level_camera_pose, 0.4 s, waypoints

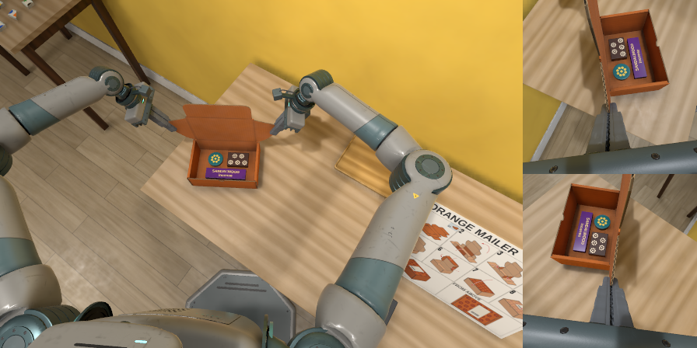R 9 880 508, -42 91 2, 7 1 100, 2. L -342 881 530, 42 91 -3, -6 -1 -100, 2. Base. Camera 1042, -4 93 37, 100 4 0
R502720377458591502507501600002 L414720382542591497494499400002 B500500500

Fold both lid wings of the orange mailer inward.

R500720371464591521550500587000 L416720376539591516539500408000
